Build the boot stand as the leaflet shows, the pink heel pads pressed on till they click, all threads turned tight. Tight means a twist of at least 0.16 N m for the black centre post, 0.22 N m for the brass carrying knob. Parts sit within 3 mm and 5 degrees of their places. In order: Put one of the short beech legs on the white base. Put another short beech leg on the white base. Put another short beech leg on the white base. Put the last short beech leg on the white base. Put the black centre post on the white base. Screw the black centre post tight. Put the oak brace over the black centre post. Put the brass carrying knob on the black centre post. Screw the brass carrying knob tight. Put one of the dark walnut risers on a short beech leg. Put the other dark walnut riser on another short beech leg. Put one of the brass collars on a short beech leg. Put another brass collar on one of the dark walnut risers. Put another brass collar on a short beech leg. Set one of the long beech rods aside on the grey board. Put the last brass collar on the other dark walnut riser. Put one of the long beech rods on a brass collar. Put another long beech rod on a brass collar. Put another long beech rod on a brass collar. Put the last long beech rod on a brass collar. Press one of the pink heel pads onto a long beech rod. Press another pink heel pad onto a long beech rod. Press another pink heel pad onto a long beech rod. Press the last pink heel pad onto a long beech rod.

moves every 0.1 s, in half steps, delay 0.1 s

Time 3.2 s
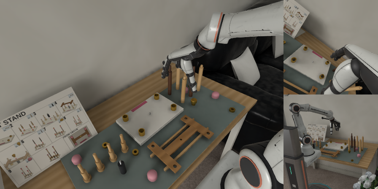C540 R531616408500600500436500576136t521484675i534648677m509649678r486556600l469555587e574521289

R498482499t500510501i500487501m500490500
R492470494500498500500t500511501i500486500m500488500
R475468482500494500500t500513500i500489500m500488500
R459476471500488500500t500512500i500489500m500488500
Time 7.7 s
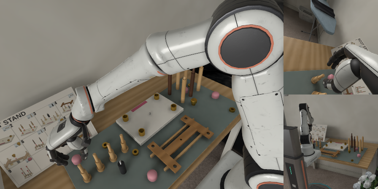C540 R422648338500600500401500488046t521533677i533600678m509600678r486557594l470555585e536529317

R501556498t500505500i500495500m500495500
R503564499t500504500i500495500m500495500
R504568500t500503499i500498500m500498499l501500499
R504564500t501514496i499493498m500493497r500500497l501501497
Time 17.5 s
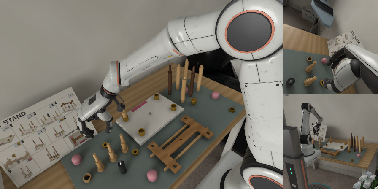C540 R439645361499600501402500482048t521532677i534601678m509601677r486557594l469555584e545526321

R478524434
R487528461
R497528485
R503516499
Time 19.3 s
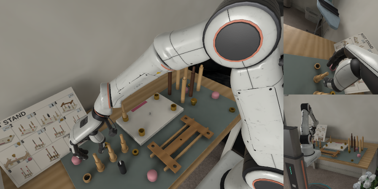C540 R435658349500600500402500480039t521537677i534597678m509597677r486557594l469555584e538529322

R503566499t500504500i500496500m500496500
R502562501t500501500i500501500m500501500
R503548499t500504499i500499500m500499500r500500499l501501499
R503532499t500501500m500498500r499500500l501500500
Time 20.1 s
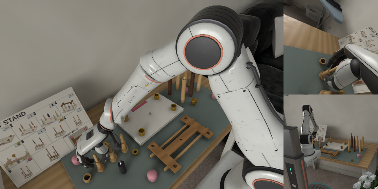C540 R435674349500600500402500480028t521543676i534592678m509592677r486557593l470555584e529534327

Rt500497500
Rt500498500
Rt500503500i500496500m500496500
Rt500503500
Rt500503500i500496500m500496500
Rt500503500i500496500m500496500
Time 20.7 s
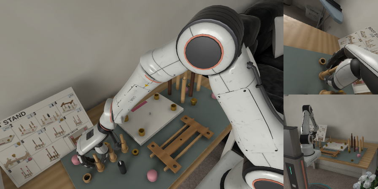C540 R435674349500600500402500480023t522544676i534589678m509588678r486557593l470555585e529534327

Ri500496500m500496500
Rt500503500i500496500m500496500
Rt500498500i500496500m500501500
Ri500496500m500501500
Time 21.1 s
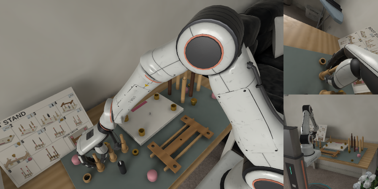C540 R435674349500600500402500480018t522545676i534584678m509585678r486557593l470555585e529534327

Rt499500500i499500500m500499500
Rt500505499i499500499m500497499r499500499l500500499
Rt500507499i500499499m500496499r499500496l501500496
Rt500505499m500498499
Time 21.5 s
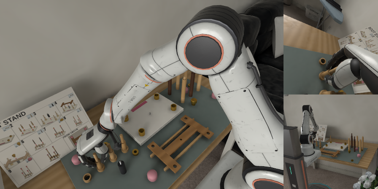C540 R435674349500600500402500480017t521546676i533583677m509585678r486557592l470555583e529534327

R502490501t500505499i500498500m499497499r500500496l501501496
R502474501t500505499r500501496l501501496
R503454499t500506498i499498499m500496498r500501496
R503436499i499497499m500495498r500501496l501501497
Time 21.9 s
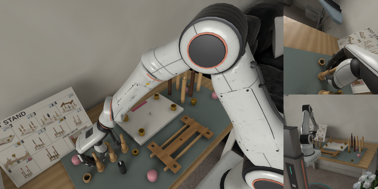C540 R435671349500600500402500480016t521546676i534583678m508585678r486557587l470556579e531534326

R504422500t500507498r500501496l500501497
R504406502t500508498i500497499r500501496l500501497
R513402509t501509498i500496499m500495498r500501497l500501497
R526402523r500501497
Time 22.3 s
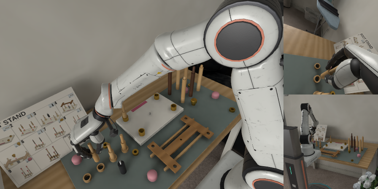C540 R436650350499600501402499480015t521547676i534582677m509584678r486558582l469558574e543527320

R546424541498502499500r499502498l500501498
R566452555t500509498
R577476564
R580488567499502497500r500502499
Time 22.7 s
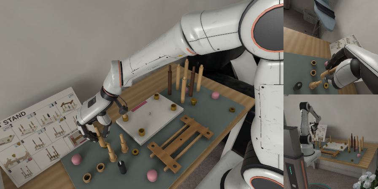C540 R449638361498600500402498481015t522547676i534582678m509584678r486560580l469559573e553523318

R581494570
R581496570
R582498571
R583498569500502496500
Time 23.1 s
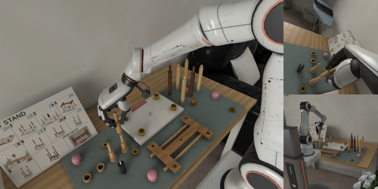C540 R466637376498600500402498482015t521547676i534582678m509584678r486561579l469559572e558523319

R582496568
R581496570
R582496571501502498500
R581496570
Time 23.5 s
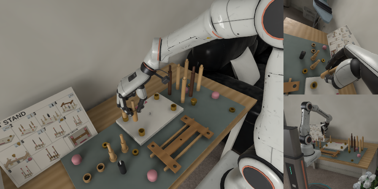C540 R484636391499600500401499483015t521547676i534582678m509584678r486561579l469559572e561523323

R581496570
R582498571499502497500
R582496571
R581496570
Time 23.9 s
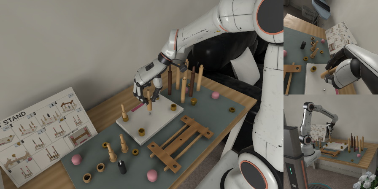C540 R501635406498600500401498485015t521547676i534582678m509584678r486561579l469559572e563524329

R581498570
R581498570500502496500
R578506566
R574520564501502498500
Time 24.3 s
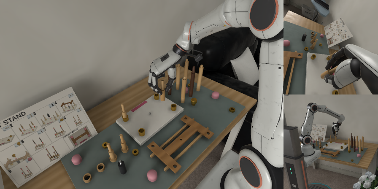C540 R519635421499600500401499486015t521547676i534582678m509584678r486561579l469559572e566528339

R564540554
R552560543
R535574528
R519578515
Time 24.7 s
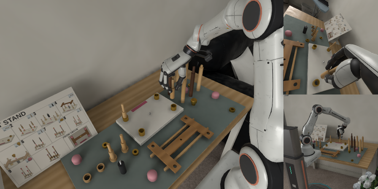C540 R530648431499600499401499486015t521547676i534582678m509584678r486561579l469559572e569534351

R509568505
R502550501
R501528498
hold
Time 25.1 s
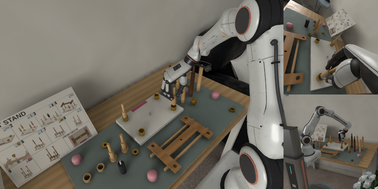C540 R531659432500600499401500486015t521547676i534582678m509584678r486561579l469559572e569538356

hold
R499498497
hold
R499502497
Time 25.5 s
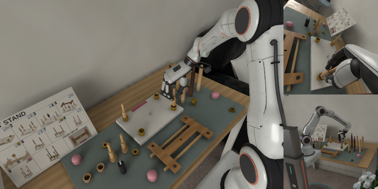C540 R531660432500600500401500486015t521547676i534582678m509584678r486561579l469559572e569537356

R501508498
R502512496
R501512498
R499512497
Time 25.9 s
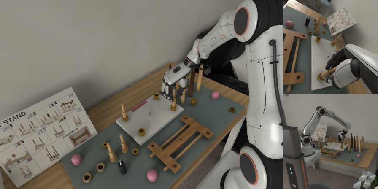C540 R531662432500600500401500486015t521547676i534582678m509584678r486561579l469559572e569538357

R500516496504500500500
R500520496
R501522498
R501520498
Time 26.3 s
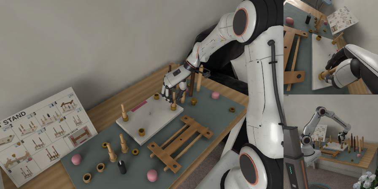C540 R531667432500600501401500486015t521547676i534582678m509584678r486561579l469559572e568539359

hold
hold
R501500498500502500500t500507498i499497499m500497499
R501500498500504500500t500502500i500499500m500499500
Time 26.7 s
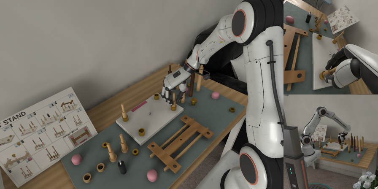C540 R531668432500600501401500487015t521547676i534582678m509584677r486561579l469559572e568540359

R501498498500504500500t500499500i500501500m500501500
R501496498500504500500t500499500i500501500m500501500
R501482498t500498500i500502500m500502500
R499464497t500498500i500503500m500502500
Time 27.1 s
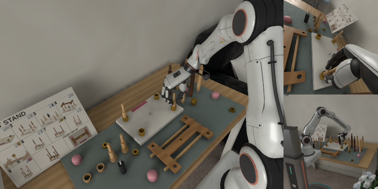C540 R531667432500600501401500489019t521545677i534583678m509586678r486561579l469559572e569539358

R499442497t500495500i500508500m500506500r500499502l500499502
R501426498t500490500i500513500m500511500r500500505
R501416498t500489500i500514500m500513500r500499506l501497507
R498414495i500510500r500495506l501499505
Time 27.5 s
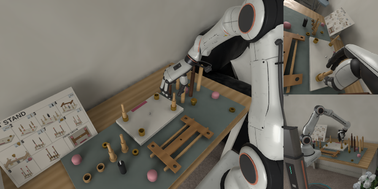C540 R531652432500600502401500489040t521535677i534596678m509597678r486561584l469557576e569534351

R479428480r500496506l501499503
R457446461r500501505l501498504
R437474444r500501505l501498504
R426494434r500500503
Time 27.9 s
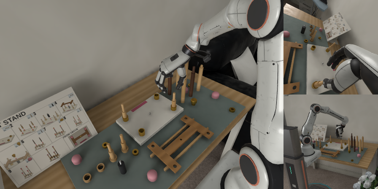C540 R522640424500600502401500489048t521532677i534601678m509601678r486558591l470555582e567528341

R419504430r500499502l500500502
R421506431499502502500l500501502
R422506429r500500501
R422504429
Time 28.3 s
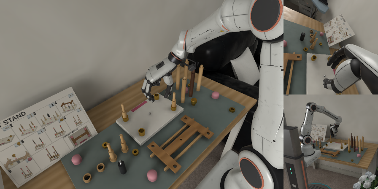C540 R505641409501600501400501490048t521532677i534601678m509601678r486557593l469555584e563525331

R422504429
R422504429
R424506430
R423506432
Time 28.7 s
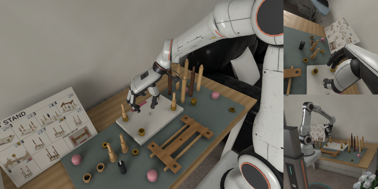C540 R489643396501600501400501490048t521532677i534601678m509601678r486557594l469555584e561524326

R423504432
R422504429
R423504432499500502500
R423504432
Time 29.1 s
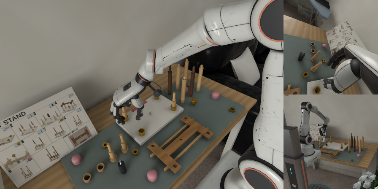C540 R470644379501600501400501491048t521532677i534601678m509601678r486557594l469555585e557523321

R421504431
R423506432
R433512442
R446520453
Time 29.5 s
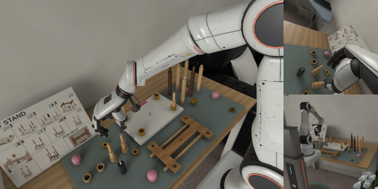C540 R453647364502600501400502490048t521532677i534601678m509601678r486557594l469555585e552524319

R468528471
R488528489
R501518498498502504500
hold
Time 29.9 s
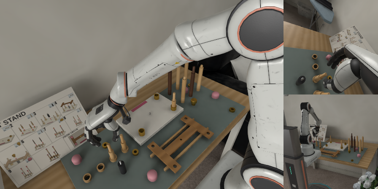C540 R448652360501600500400501491048t521532677i534601678m509601678r486557594l469555585e548525321

R502498501
hold
R502500501t500503500i500498500m500497500
R502512501501500503500t500505500i500493500m500495500
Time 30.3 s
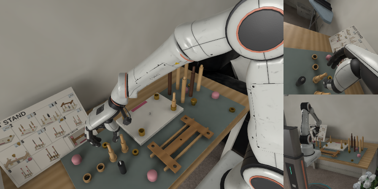C540 R448652361500600500400500491047t521532677i534601678m509601678r486557594l469555585e548525321

R502528501t500505500i500496500m500495500
R502548501t500504500i500496500m500495500
R501560498t500504500i500496500m500495500
R503566499t501500500i499500500m500499500
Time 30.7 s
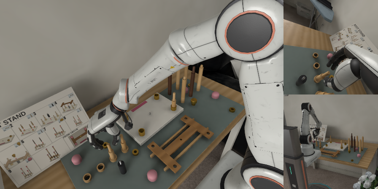C540 R448660361500600500400500491036t521538677i534595678m509595678r486557594l469555585e545527323

R503560499t500504499i499499500m500498499r500500499l501500499
R502548501t500502500i500499500m500499500r499500500l501500500
R502532501501500503500t500502500i500499500
R503514499t500504499i500498499m500498499r500500498l500500498
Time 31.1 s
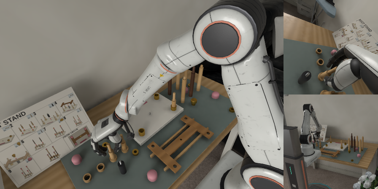C540 R448674361499600500400499491031t522541676i533593678m509592678r486557593l470555584e537531329

Rt499500500i500499500m500500501r500500501l500500501
Rt500502500m500499500r501500500l501500500
Rt500504499i500499500m500498499r500500498l501501498
Rt500501501i500499501m500497500r500500501l501500500
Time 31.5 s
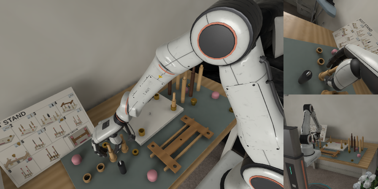C540 R448674361499600500400499491028t521542676i533592678m509591678r486557593l470555584e536532329

Rt500502501i500497501m500496501r500500501l500500501
Rt500502501i500496500m500497501r500500502
Rt500505500i500493500m500495500
Rt500505500i500494500m500494500
